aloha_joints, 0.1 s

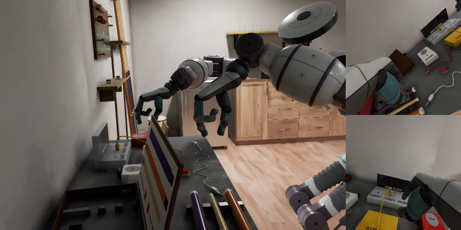R joints 132 22 -96 96 46 -58 96, 869 160 143, 22 37 -90, 97 0 23, 14, tips 21 34 153, 23 82 155, 8 54 93. L joints 29 82 30 120 66 -88 29, 608 565 205, -2 18 -98, -99 -17 -2, 13, tips 21 -34 153, 23 -82 155, 9 -54 93. Torso joints 284. Base. Camera 652 1478 441, 7 -98 -20, -100 -7 -4
[0.510, 1.438, 0.527, 2.097, 1.144, -1.530, 0.512, 0.11, 0.021, -0.034, 0.153, 0.023, -0.082, 0.155, 0.009, -0.054, 0.093, 2.304, 0.379, -1.669, 1.676, 0.794, -1.008, 1.676, 0.12, 0.021, 0.034, 0.153, 0.023, 0.082, 0.155, 0.008, 0.054, 0.093, 0.284, 0.000, 0.000, 0.000]

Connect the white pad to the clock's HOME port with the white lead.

[0.478, 1.431, 0.495, 2.140, 1.055, -1.519, 0.546, 0.11, 0.022, -0.034, 0.154, 0.023, -0.082, 0.155, 0.009, -0.054, 0.093, 2.375, 0.372, -1.723, 1.752, 0.843, -1.121, 1.591, 0.12, 0.021, 0.034, 0.153, 0.023, 0.082, 0.155, 0.008, 0.054, 0.093, 0.285, 0.000, 0.000, 0.000]
